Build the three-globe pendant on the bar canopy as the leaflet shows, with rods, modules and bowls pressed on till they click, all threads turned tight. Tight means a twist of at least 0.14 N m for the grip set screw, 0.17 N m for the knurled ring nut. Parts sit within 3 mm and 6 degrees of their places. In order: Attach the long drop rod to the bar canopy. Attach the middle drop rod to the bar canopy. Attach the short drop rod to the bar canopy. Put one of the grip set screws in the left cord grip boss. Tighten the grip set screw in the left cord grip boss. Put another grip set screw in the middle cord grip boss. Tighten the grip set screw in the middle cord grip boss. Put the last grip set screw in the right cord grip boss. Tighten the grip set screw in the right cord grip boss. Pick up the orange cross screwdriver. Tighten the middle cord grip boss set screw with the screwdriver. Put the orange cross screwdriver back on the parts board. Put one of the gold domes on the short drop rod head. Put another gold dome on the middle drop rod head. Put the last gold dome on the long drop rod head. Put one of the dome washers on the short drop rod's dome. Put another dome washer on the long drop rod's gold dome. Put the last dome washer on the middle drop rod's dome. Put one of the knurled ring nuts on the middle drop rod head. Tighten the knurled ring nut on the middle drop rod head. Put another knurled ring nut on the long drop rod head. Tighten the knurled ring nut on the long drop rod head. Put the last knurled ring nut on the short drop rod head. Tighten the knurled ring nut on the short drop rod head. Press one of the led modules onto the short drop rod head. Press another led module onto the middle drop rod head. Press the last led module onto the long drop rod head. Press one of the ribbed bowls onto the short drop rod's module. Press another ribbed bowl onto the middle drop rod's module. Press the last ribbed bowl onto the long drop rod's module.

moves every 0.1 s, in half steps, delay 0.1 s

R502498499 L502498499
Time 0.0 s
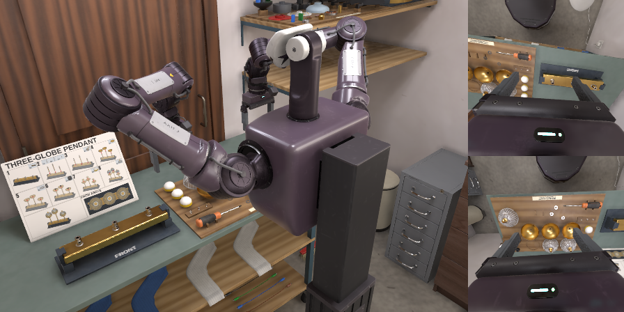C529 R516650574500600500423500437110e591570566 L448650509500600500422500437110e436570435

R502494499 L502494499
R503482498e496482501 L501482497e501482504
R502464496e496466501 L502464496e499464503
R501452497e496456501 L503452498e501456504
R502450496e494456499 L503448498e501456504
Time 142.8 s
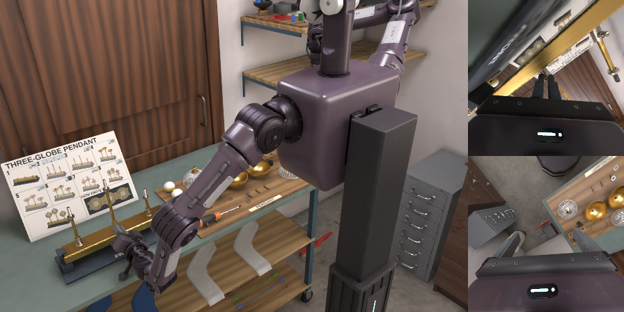C529 R580644617507600497401506487110e635555578 L393708506441500581443430458008e461643427

L502498499496500505500
L502498499478500529500
L502498499458500556500e487496513
L500498500447500575500
L500498500440500584500
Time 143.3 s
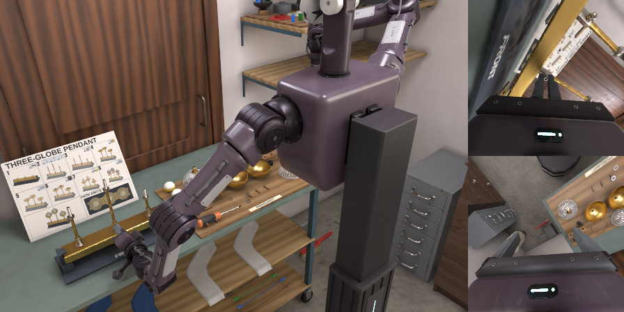C529 R580644617507600497401506487110e635555578 L393708506441500581468408476008e459642428

L500498500435500588500
L500498500435500588500
L500498500436500589500
L500498500436500589500
L500498500436500589500e488496515
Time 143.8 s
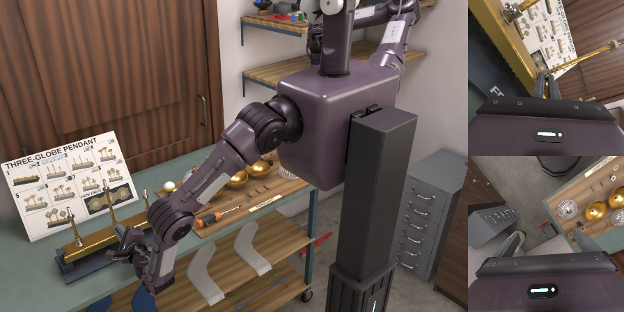C529 R580644617507600497401506487110e635555578 L393708506441500581548419535008e457641431

L500498500436500589500
L500498500436500589500
L500496500435500588500
L500496500437500587500
L500496500438500588500
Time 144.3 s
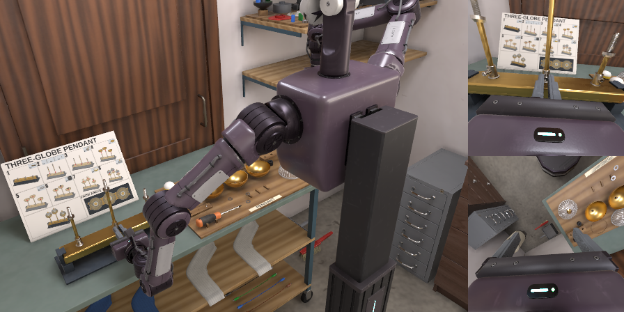C529 R580644617507600497401506487110e635556577 L392708506441501581580511559008e455640433

L500496500436500589500e494500516
L503498501438500588500
L503498501444500579500
L503498501452500565510
L503498501472500537507
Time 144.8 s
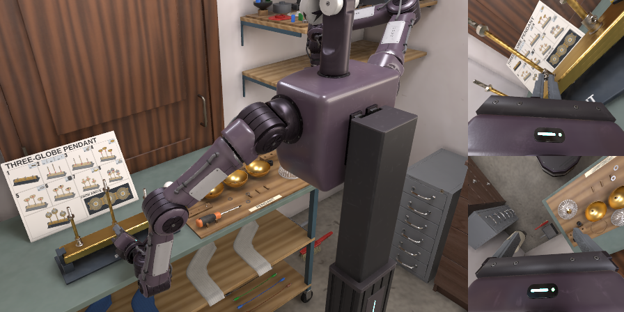C529 R580644617507600497401506487110e635555577 L392708506440500580536589527008e454640436

hold
hold
L502498499504500495500
L502498499522500471500
L502498499539500443500
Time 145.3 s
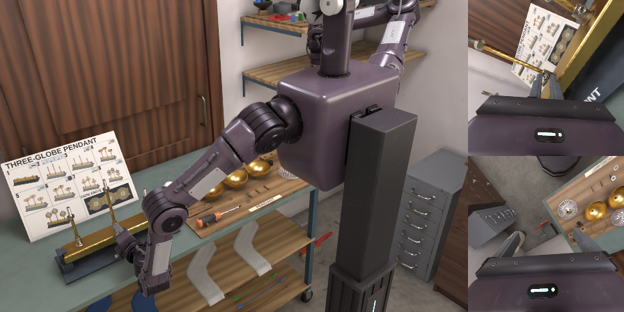C529 R580644617507600497401506487110e635555577 L392708506440499580531592524015e453640437

L502498499553502425500e502500499
L502498499562500416500
L503500501565500412500
L503500498564500411500
L503498498565500412500
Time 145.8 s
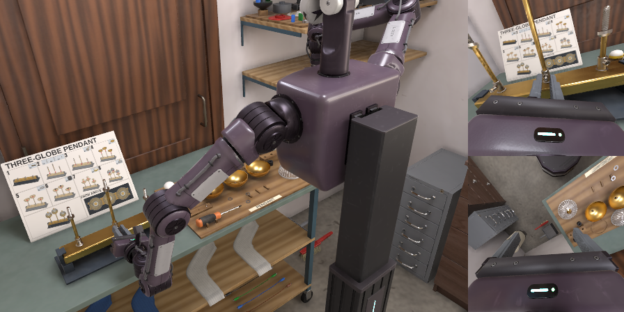C529 R580644617507600497401506487110e635555578 L392709507441500581578523558015e455640435

L502498499565500412500
L502498499562500412500e499502496
L501496497563500413500
L502498499565500412500
L503500501564500411500
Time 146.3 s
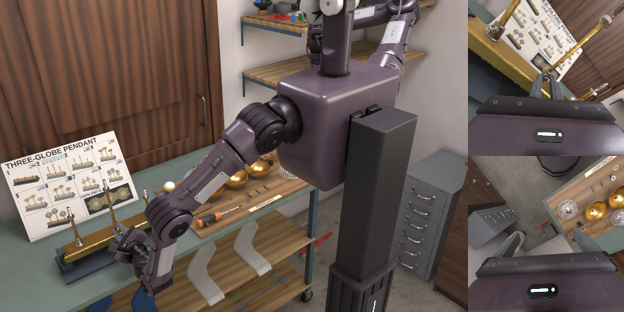C529 R580644617507600497401506487110e635555577 L392708506441500581555427540015e456641432

L503498501564500411500
L502498499565500412500
L502498499565500412500
L502498499561500415500e504500495
L502496499556500421500
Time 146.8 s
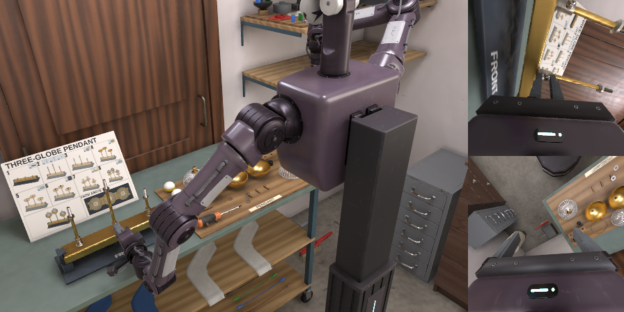C529 R580644617507600497401506487110e635555577 L392708506441500581469408477015e459643429

L502498499547500433500
L501500497528500463500
L503498498
hold
L502498499500500500500
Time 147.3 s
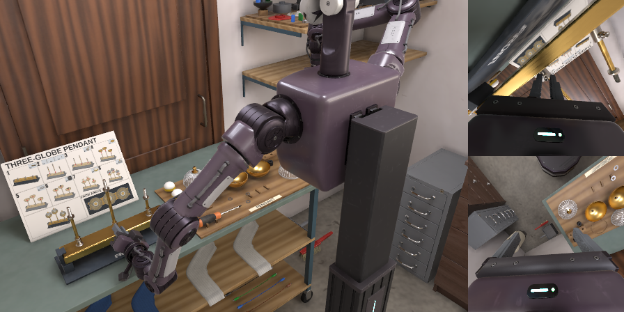C529 R580644617507600497401506487110e635555577 L392708506441500581443430458015e460643428

hold
hold
L502498499498500501485
hold
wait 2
L502498499498500504500
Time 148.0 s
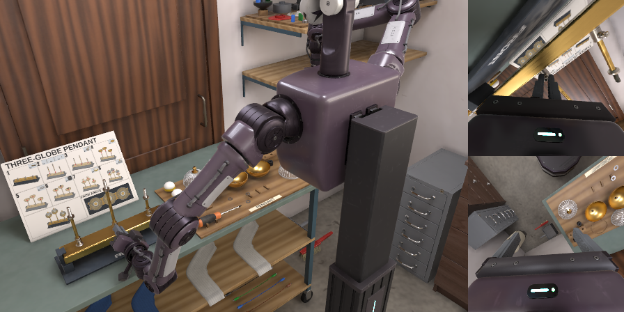C529 R580644617507600497401506487110e635555577 L392708506441500581443429458008e460643428

L502498499481500529500
L502498499459500558500
L502498499445500577500
L502498499440500584500
L502498499437500587500e488494515
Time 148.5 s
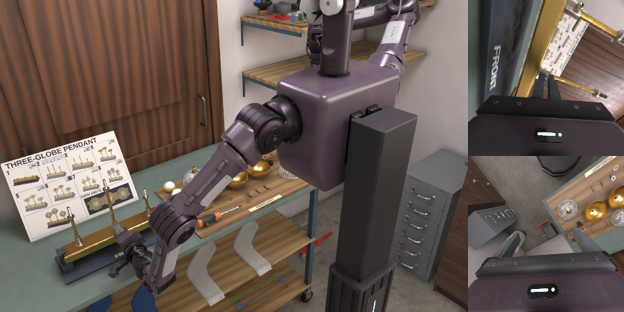C529 R580644617507600497401506487110e635555577 L392708506441500581484402487008e459642429

L503498501435500588500
L503498501435500588500
L502498499436500589500
L502498499436500589500
L502498499435500588500
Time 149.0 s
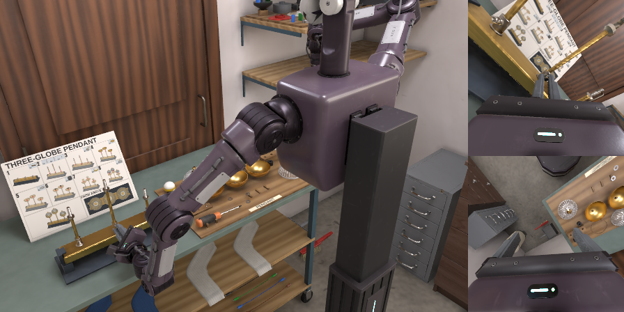C529 R580644617507600497401506487110e635555578 L392708506441500580566442548008e456641432

L502498499437500587500e489496517
L502498499438500588500
L502498499436500589500
L502498499435500588500
L502498499435500588500
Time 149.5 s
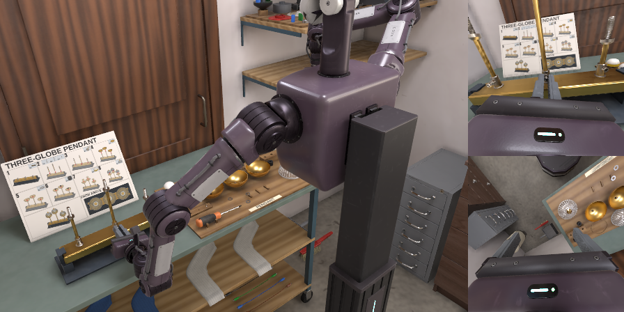C529 R580644617507600497401506487110e635555578 L392708506441500580576532556008e455640435

L502498499437500587500
L502498499443500578500
L502498499452500565500
L502498499473500539500
L502498499492500513500
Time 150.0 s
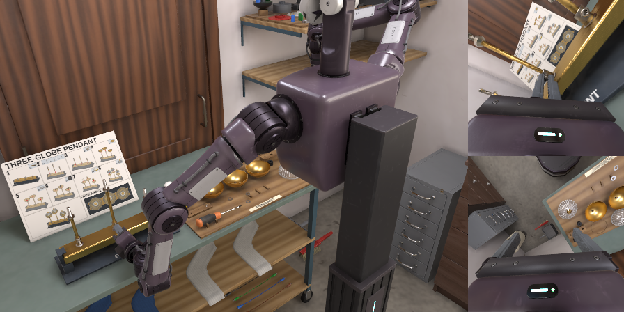C529 R580644617507600497401506487110e635555578 L392708506441500580529593521008e453639436

hold
hold
L502498499500500500512
hold
hold
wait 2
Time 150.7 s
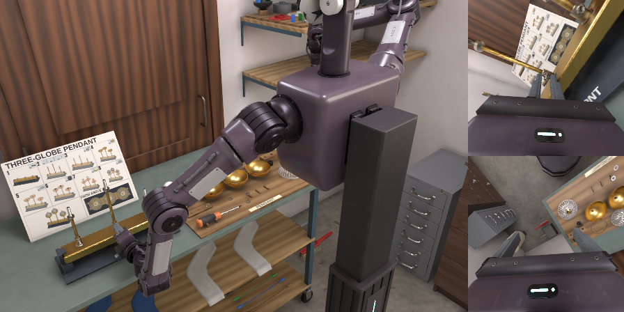C529 R580644617507600497401506487110e635555578 L392708506440500580526594520020e453639436

hold
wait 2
L515500483
L528494465e495482484
L536470457498500497500
L538446463496500491516
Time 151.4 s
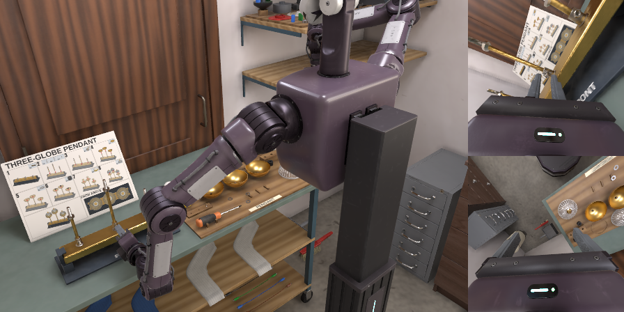C529 R580644617507600497401506487110e635555577 L397705501440501580527594519020e452634432

L543452486491502475500
L552470509485502459500
L560484526483502452500
L573514546478504440500
L587542560472504435500
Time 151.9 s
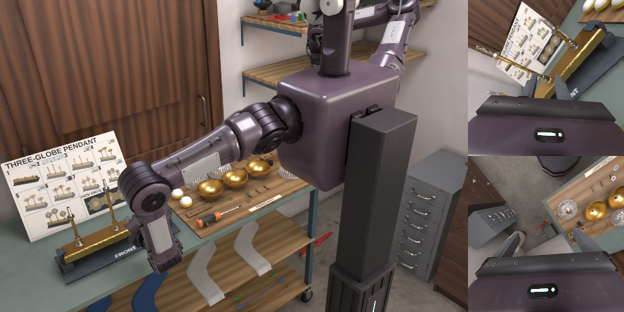C529 R580644617507600497401506487110e635555578 L409699502446529579557582509036e449612421

L595552562468502437500
L598548558468502440500
L598538555467502445500
L600528551464502449500
L605518551459502452500
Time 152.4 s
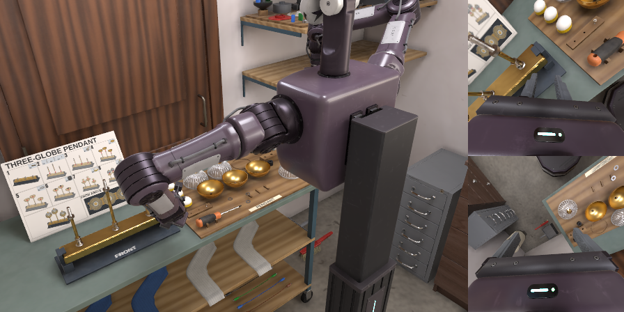C529 R580644617507600497401506487110e635555578 L436712520477574564592537490036e448606420

L604504549455504457500e469536580
L598486551453506464500
L585470557449510473500
L566458564450512485500
L544454574455516496500
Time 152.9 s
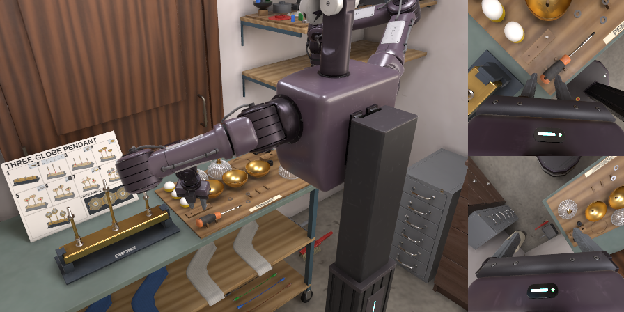C529 R580644617507600497401506487110e635555577 L461709535508596526598498478036e441616444

L522472586462518508500e515490688
L506500589474518515500e531468676
L495536570487516516500e538482628
L493564540495510510500e536512577
L495562518499506506500
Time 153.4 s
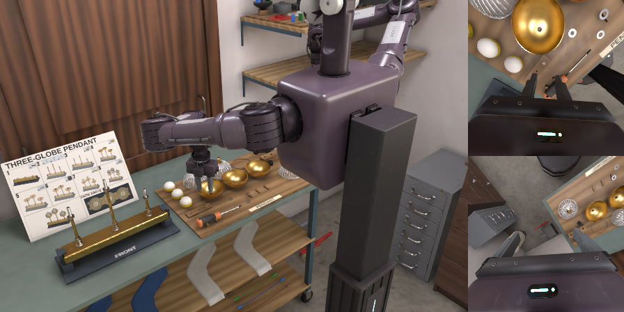C529 R581644618506600496401506487110e635555577 L464710557501600500594499465036e445614488

L498544504
L499522498503500501500
hold
hold
hold
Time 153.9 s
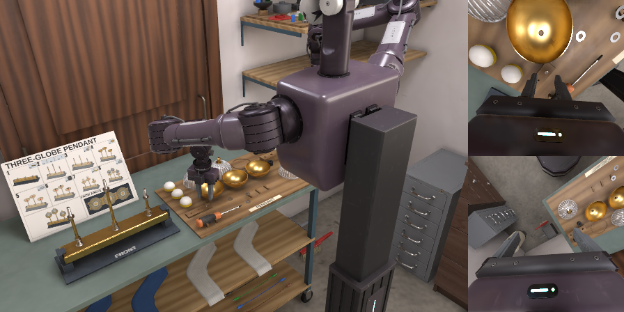C529 R580644617506600497401506487110e636556577 L463718558500600500593500463036e448618493

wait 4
L499500496
hold
L498498497
hold
hold
L501504497500500500486
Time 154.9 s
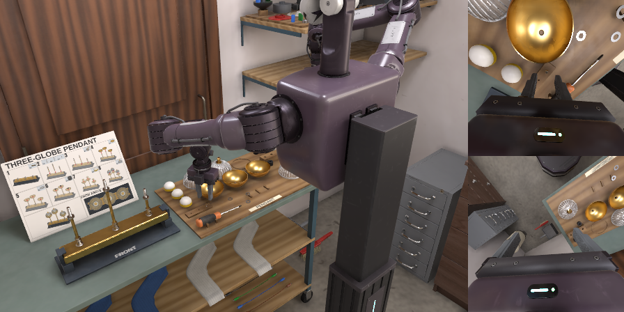C529 R581644617506600496401506487110e636556577 L463718558500600500593500463036e448618492

L501522497
L502540496
L501540497
L499530498
L501514497
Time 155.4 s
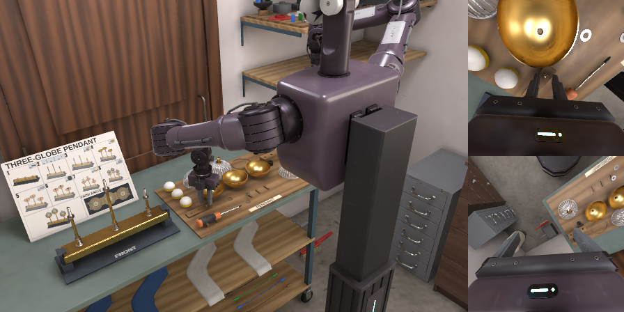C529 R581644617506600496401506487110e636556577 L463726558500600500593500463022e450622494

hold
L499498496
L499500496500500500478
hold
hold
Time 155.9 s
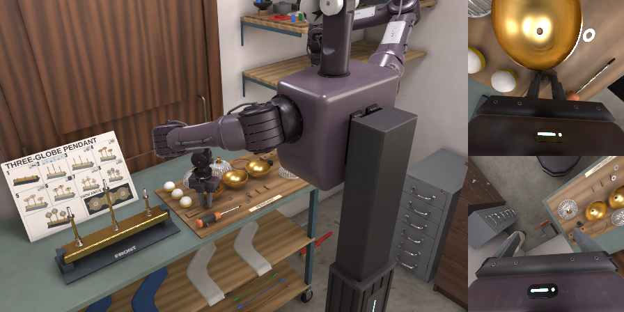C529 R581644617506600496401506487110e636556577 L463727558500600500593500463022e450622494

L499498498
hold
hold
hold
hold
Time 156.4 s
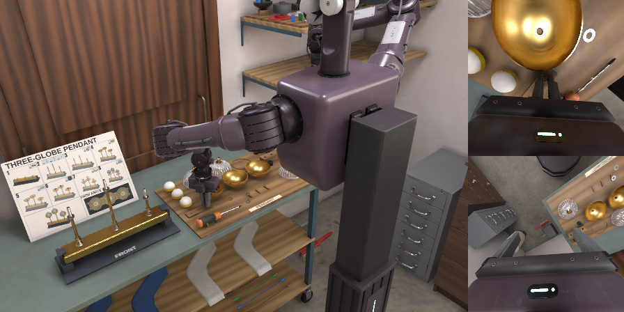C529 R581644617506600496401506487110e636556577 L463727558500600500593500463008e450622494

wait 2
L501476497
L506450498503498498500
L532438505508486487500
L565440515512472475500
L592458524518456465500
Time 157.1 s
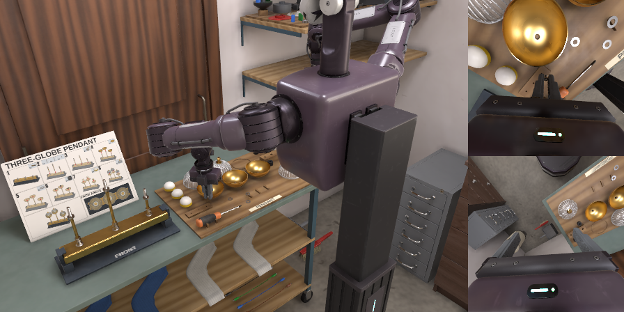C529 R581644617506600496401506487110e636556577 L471715560509599506596493474008e447619489

L606480531523444454500
L605490536524436449500
L592490538522430445500
L571488535520428444500
L547486532519428442500
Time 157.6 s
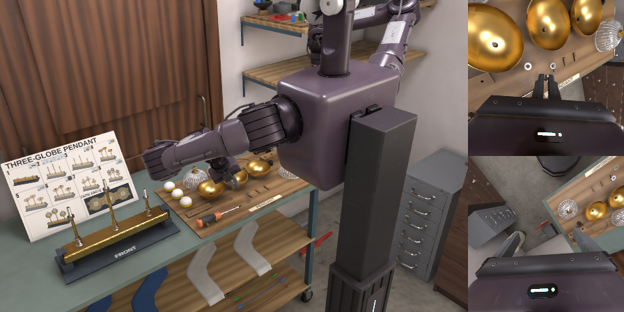C529 R581644617506600496401506487110e636556577 L495711570537585537586454521008e446629477

L522484526518426443500
L499484517516426444500
L476486506516426444500
L453490497516426444500
L430494481517426446500
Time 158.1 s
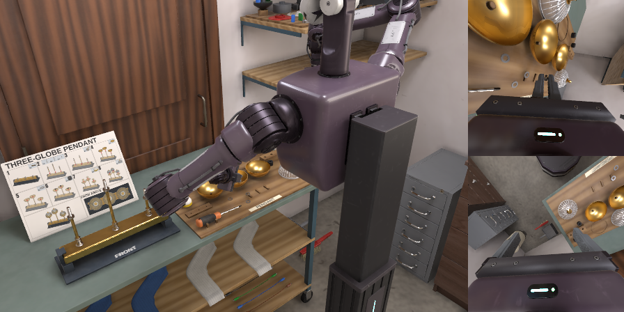C529 R581644617506600496401506487110e635556577 L496707575535555575521417551008e451642456

L412496464519428449500e526512423
L404498448521432455500
L400502439520438461500
L403504432519446466500
L406504425520452472500
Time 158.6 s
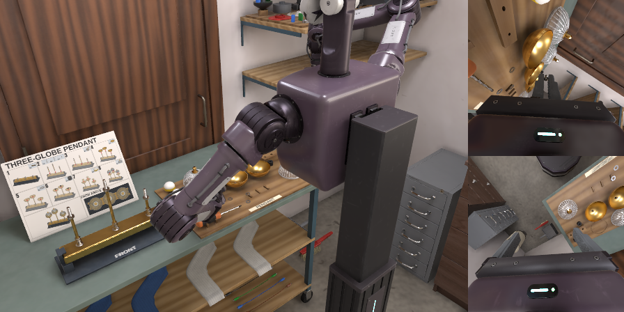C529 R580644617506600496401506487110e635555577 L471706563500531595456415528008e458645435

L410504420521456477500
L415502417518458481500
L418500415519460485500
L421500413520464487500e516498473
L425498411521466489500e515498476
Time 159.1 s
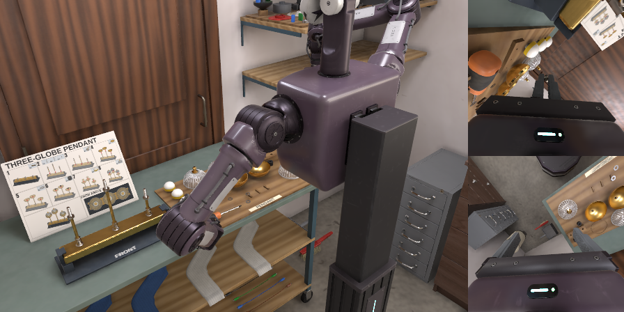C529 R580644617506600496401506487110e635555578 L448706541467517593435424491008e464644422

L427498409521468491500e519500478
L429500410522470493500
L430502419521474496500
L439512451515480497500
L450518485509488499500
